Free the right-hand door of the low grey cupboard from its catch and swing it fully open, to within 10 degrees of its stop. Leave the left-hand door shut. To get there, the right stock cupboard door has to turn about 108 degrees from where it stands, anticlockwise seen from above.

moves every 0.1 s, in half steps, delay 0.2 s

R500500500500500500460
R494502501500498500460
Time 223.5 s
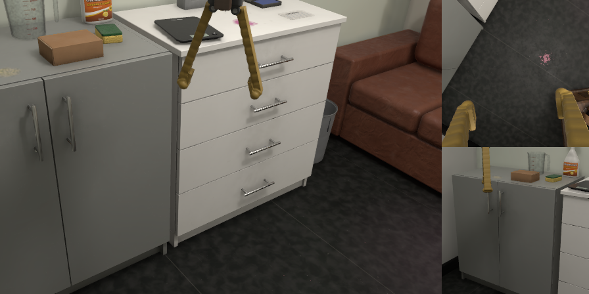C531 R503615499500600500598500480140

R484508501500496500460
R470516504502492500500
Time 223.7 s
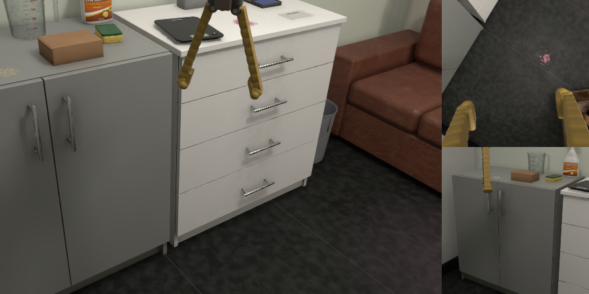C531 R503615499500600500598500481140

R454524507504488501460
R439532510505484503460
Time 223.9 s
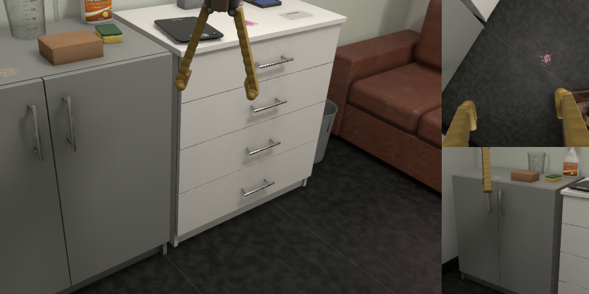C531 R501617499500600500598500483135

R427538514505480503460
R418544516506476501460
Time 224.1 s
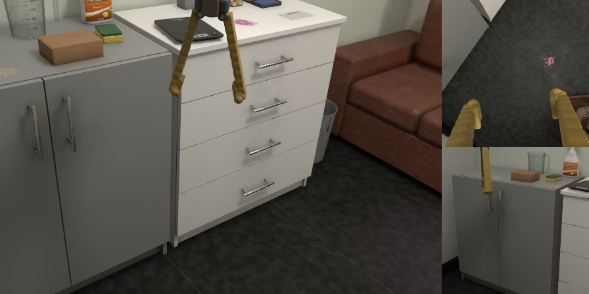C531 R495620500500600502599501488118

R410546517507474503460
R408548518507474505460
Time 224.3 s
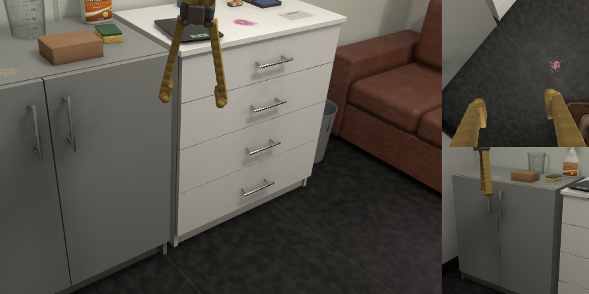C531 R489623502499600503600501494104

R410548517507476503464
R408548522507476503500
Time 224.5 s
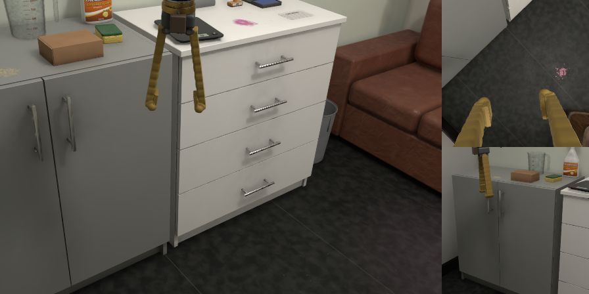C531 R476630504498600505600501507082

R409546524507474505500
R409546526509474504500
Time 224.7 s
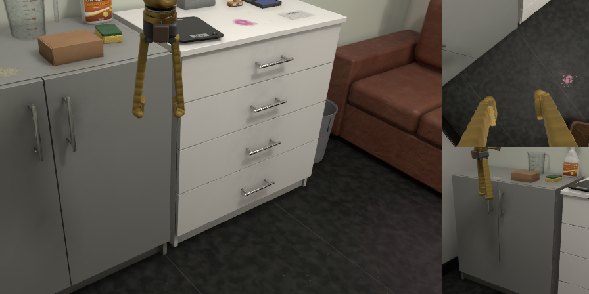C531 R466635506498600508599501516064

R409546526509474504500
R410546529507476505500
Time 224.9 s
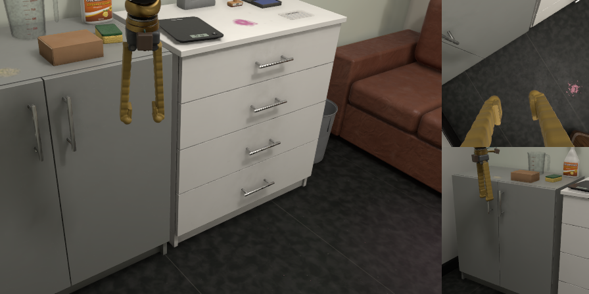C531 R456640509496599510597501526050

R411544533507476505500
R415540535507476505500
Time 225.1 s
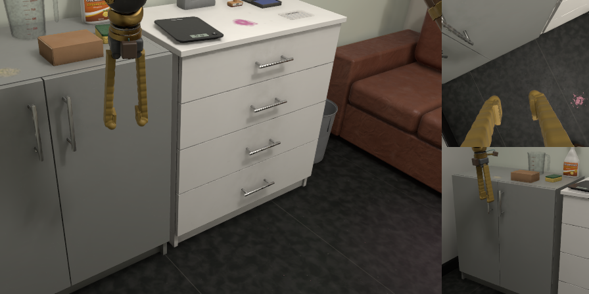C531 R446646512495599512594501535050

R424536537507476505500
R434530537507480505500
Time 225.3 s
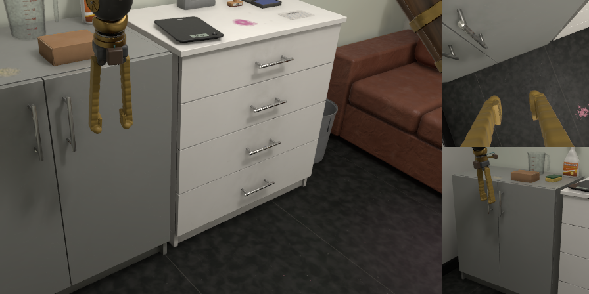C531 R436651516493599513590501544050

R444524535507482505500
R455518533505486503500
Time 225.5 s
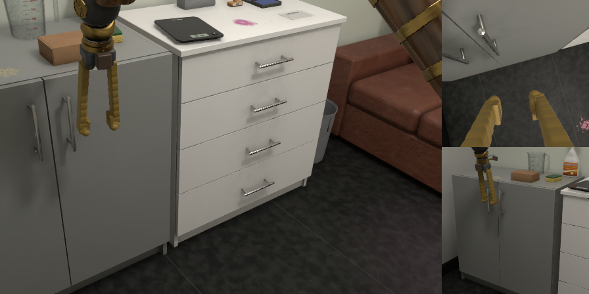C531 R428655520491599514586500552050

R469514528503490504500
R480508522503492504500
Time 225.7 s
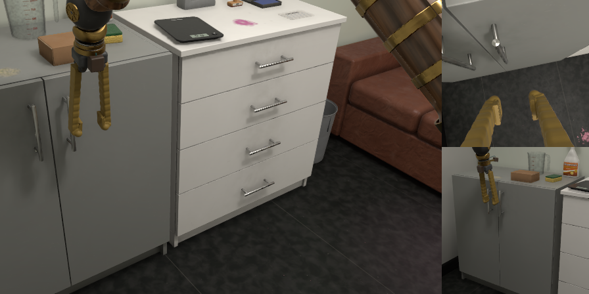C531 R422657524489598516582500557050

R487504515
R493502507502498502500
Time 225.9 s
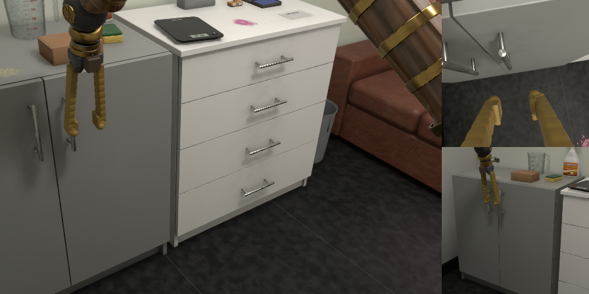C531 R419658527488598516580500560050

hold
hold
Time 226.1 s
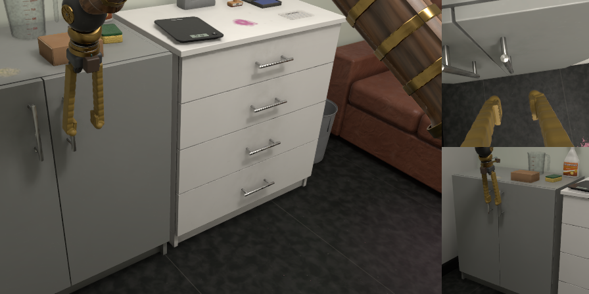C531 R418659528488598516579500561050

R500498500
hold
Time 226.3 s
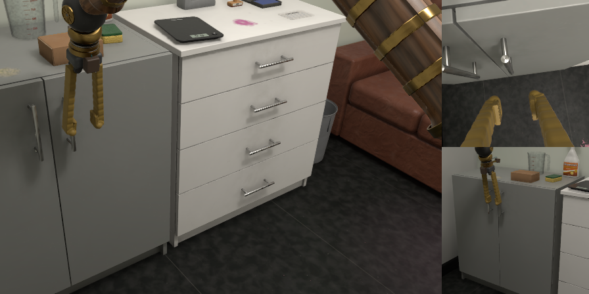C531 R418659528487598516579500561050

hold
R495504505
R488512512
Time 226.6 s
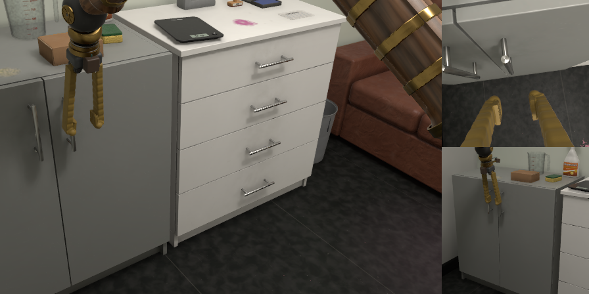C531 R417659528487598517579500561050

R484520521
R479524527
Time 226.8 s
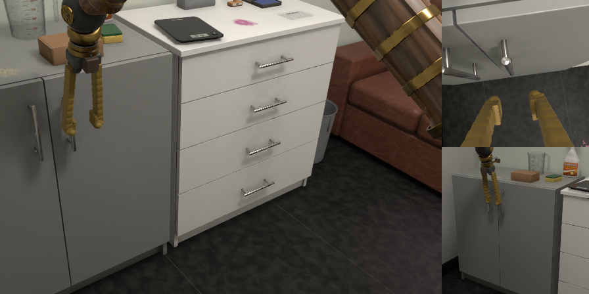C531 R417660529487598517579500561050

R473528530
R472526532500500500494
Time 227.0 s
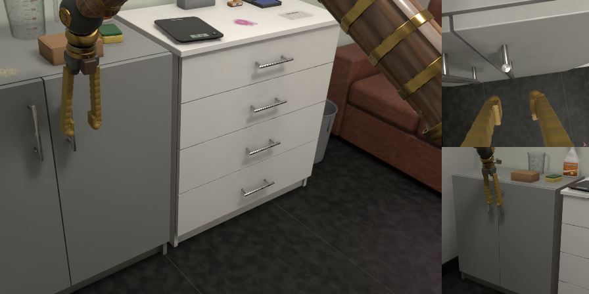C531 R415662532487598516579500561050

R473524532
R477518529502500500486
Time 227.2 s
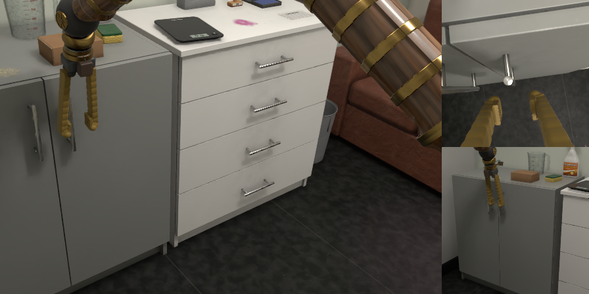C531 R411665535488598516579500561050

R482514524
R485510517502500502460
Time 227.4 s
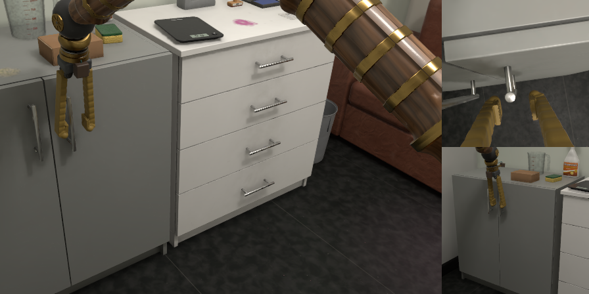C531 R409667538488598516579500561050

R490506512500500502460
R495502507
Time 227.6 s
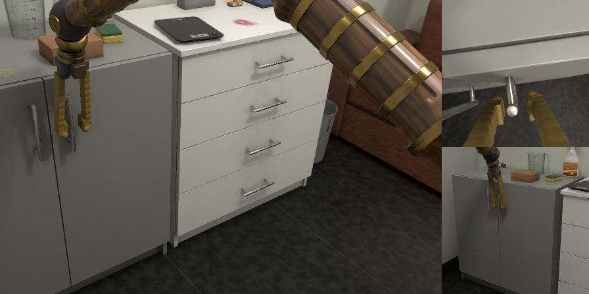C531 R407669541488598516579499561040

R499502504
hold
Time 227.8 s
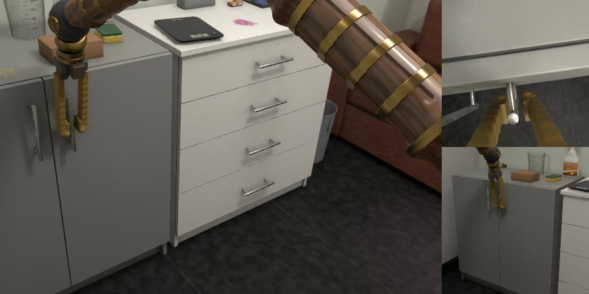C531 R406670542488598516579500561023

hold
R502500500
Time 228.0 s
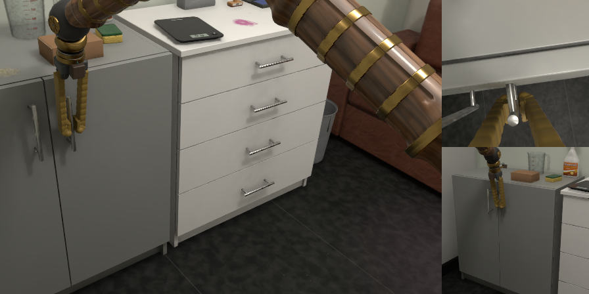C531 R406670542488598516579500561011

R505500495500498500500
R510498490500496500500
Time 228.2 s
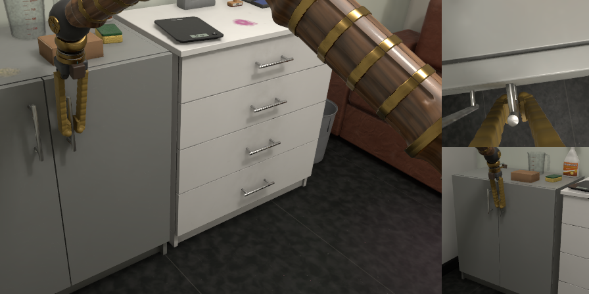C531 R406670542488598516579500561011

R517498484500492500500
R526498477500490500500
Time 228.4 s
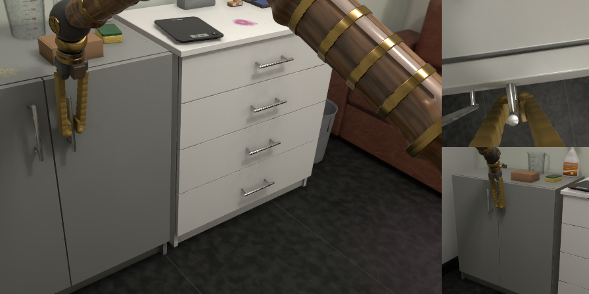C531 R406670542487598516579500561011

R535498469500486500500
R546498463500482498500
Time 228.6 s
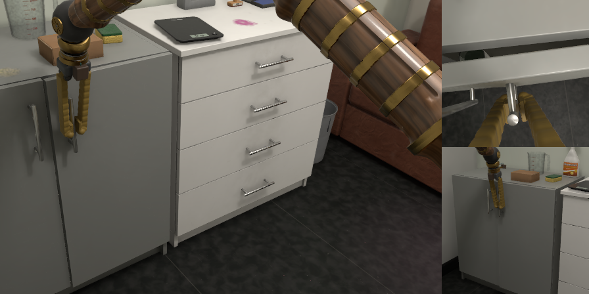C531 R408670540486598516577500564011

R558498454500480498500
R570498450500476498500
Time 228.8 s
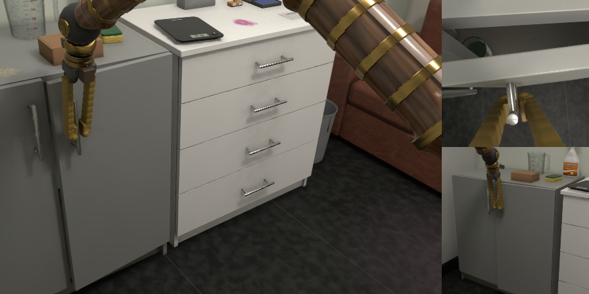C531 R412670536485598515572500569011

R582498450500470498500
R590498450500468498500
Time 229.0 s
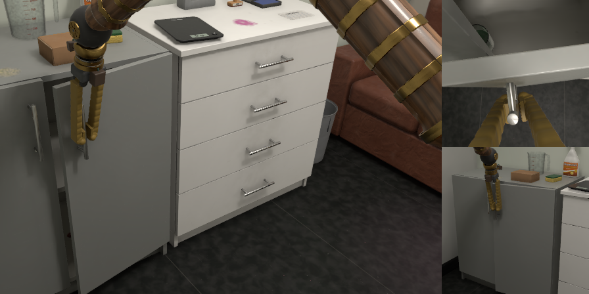C531 R418670531484598514566500575011

R595498455499470496500
R596498461499470496500
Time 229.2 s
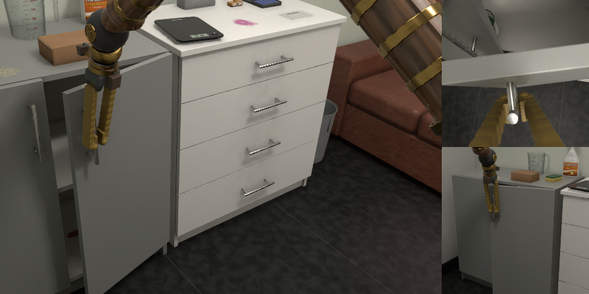C531 R427670526482598512556500583011

R598498469500468498500
R601498475500468498500
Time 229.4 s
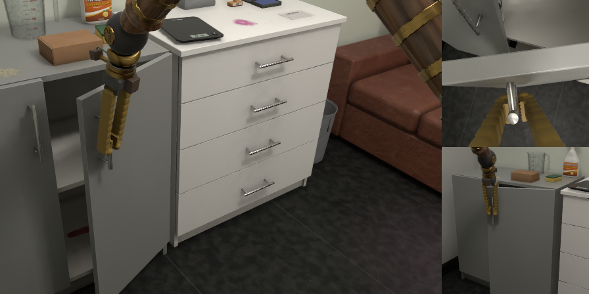C531 R437670521481598510546500589011

R602498480499468496500
R602498489499468496500
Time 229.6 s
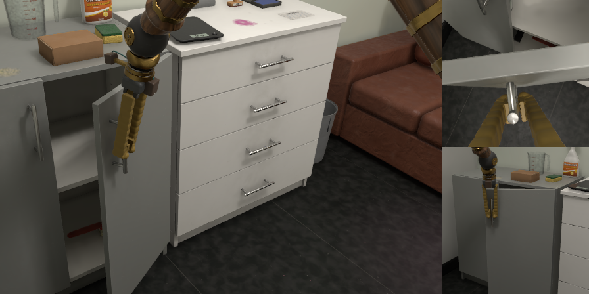C531 R445670518480598508537500593011

R603498495500468498500
R604498500500470498500
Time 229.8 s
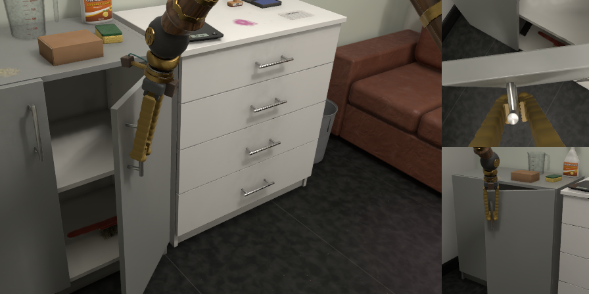C531 R459670515479598505522500598011

R601498507500470498500
R600498513500468498500
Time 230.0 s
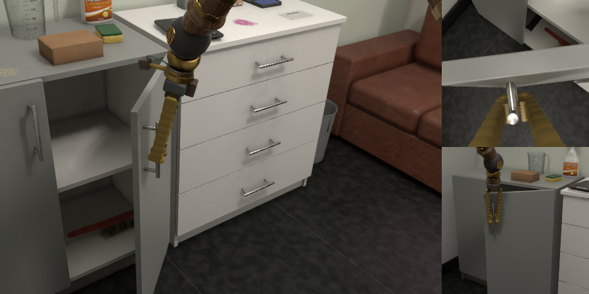C531 R467670515478598503512500599011

R599498520502468498500
R599498526502468498500
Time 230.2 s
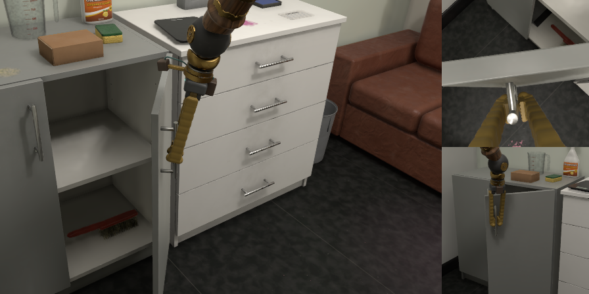C531 R481670515478598499497500600011

R598498532502470498500
R595498539500470498500
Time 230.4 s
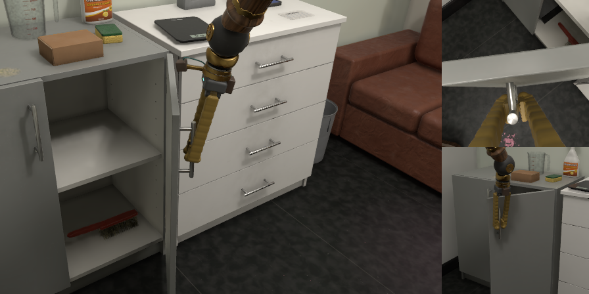C531 R492670517479598497484500599011

R592498543500468498500
R587498549502468500500
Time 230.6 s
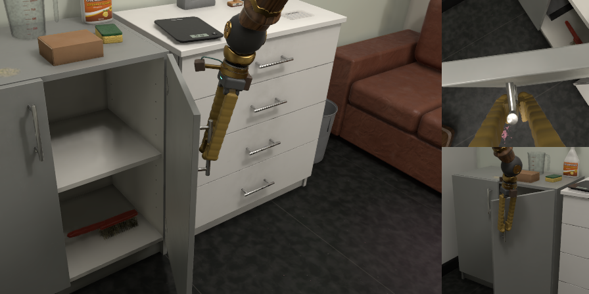C531 R503670521480598494472500596011

R584498555502468500500
R583498561502468498500
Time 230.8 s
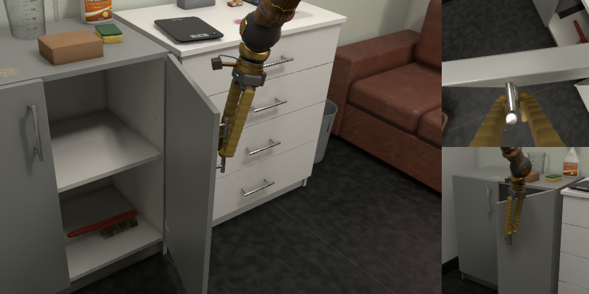C531 R513670526481598490460501592011

R578498567502470498500
R570498566502472500500
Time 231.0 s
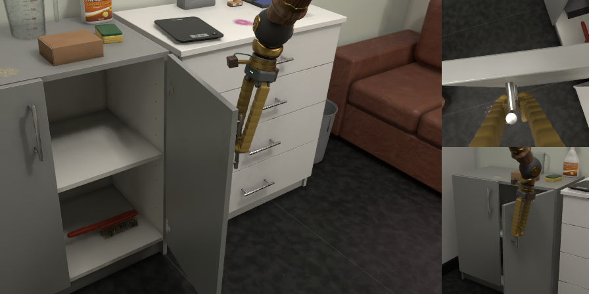C531 R520670530481598489451501587011

R561498564502474500500
R550498560500476498500
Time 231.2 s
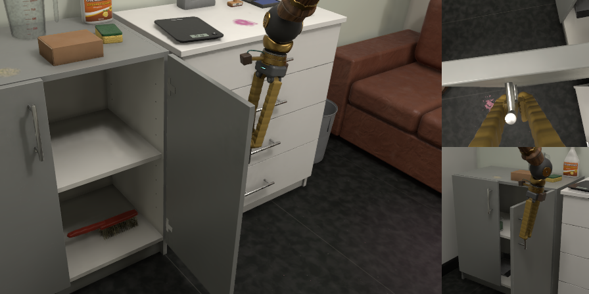C531 R530670539484598485439502579011

R540498551500480498500
R530498541500484500500
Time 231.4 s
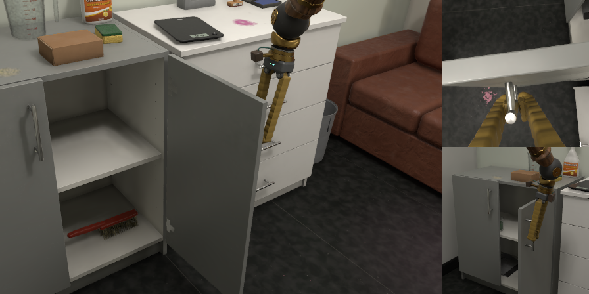C531 R537670545486598483431502572011

R522498532502488500500
R515498524500492498500
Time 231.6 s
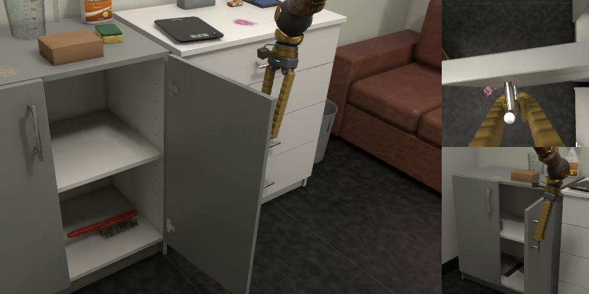C531 R541670550487597481426503567011

R509498517500496498500
R506498509
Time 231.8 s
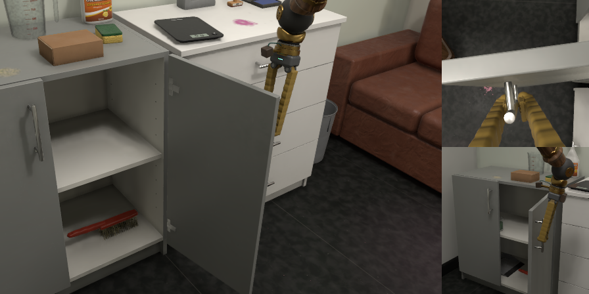C531 R543670554488597481423503563011

R501498504500500500500
hold
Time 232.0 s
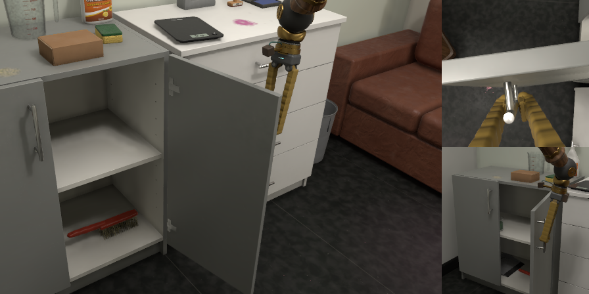C531 R544670555489597480422504562011

hold
R500498502500500500540
R500498502500500500540
R500498502500502500540
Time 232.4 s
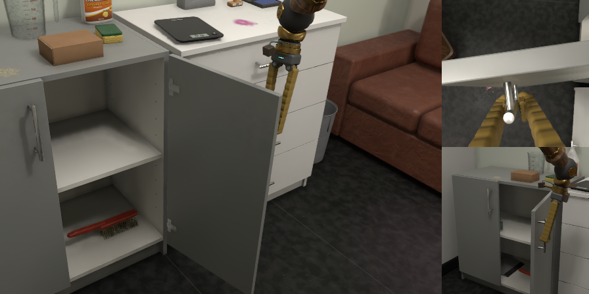C531 R544670555489597480422504562011

R500496502500502500540
R503498504500500500540
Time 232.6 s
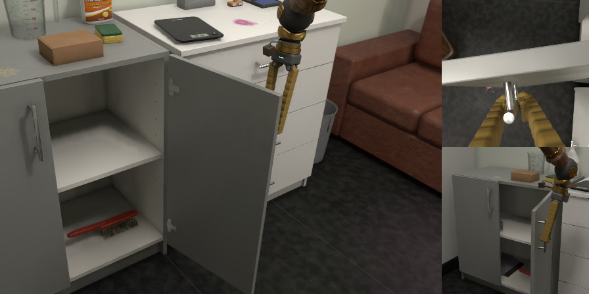C531 R544670556489597480421504562012

R505498503500500500540
R507496507500500500540
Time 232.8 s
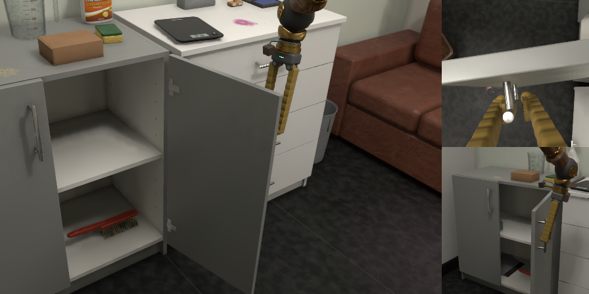C531 R544670556489597480422504562026

R509492513500500500536
R516486521
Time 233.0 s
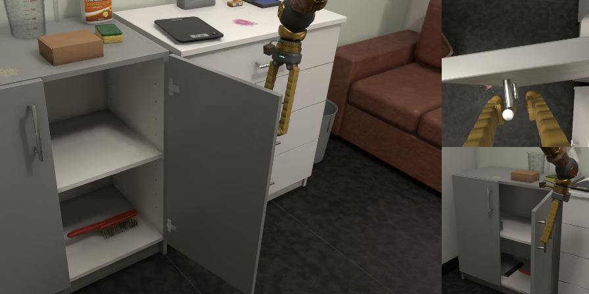C531 R545669556489597480422504562044

R524480528
R527472536
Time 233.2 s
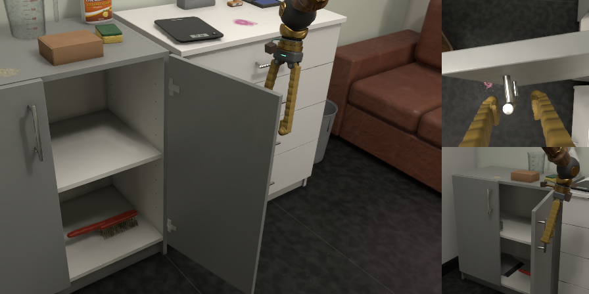C531 R546669557489597480422504562058

R530464541
R532460539
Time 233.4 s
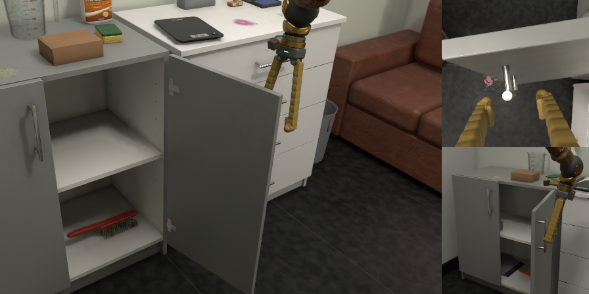C531 R548667561489597480422504562080

R530460537
R525462534
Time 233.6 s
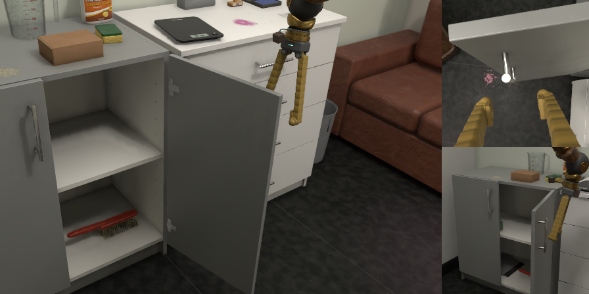C531 R551664564489597480422504562080

R521466526
R516474517
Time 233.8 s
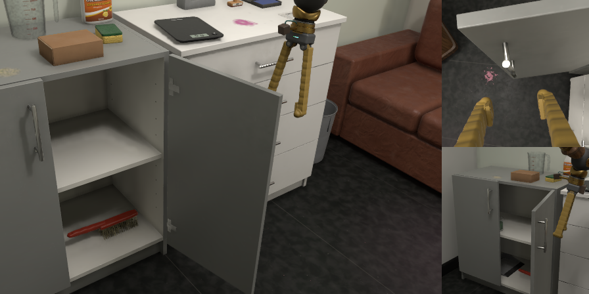C531 R555658569489597480422504562080

R508484511
R503492506
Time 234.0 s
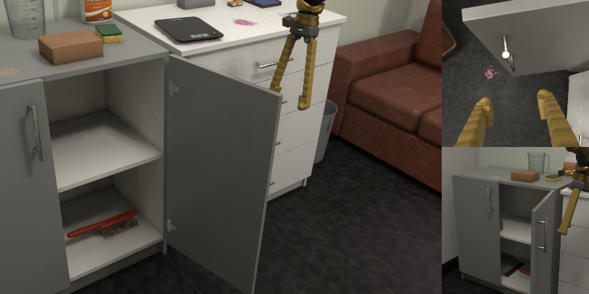C531 R558654573489597480422504562080

R502498502
hold
